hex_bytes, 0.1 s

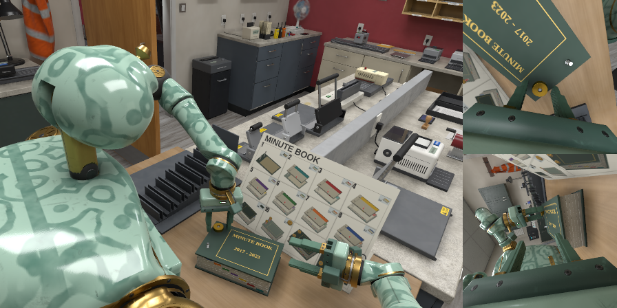R 206 596 550, -88 16 46, 15 99 -7, 60. L 17 640 674, 0 100 0, -98 0 -19, 46. Base. Camera 715, 4 51 86, 100 -8 0

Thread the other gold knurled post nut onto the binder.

80080080080080080074E7F98007AD7FF8015FB947800800800
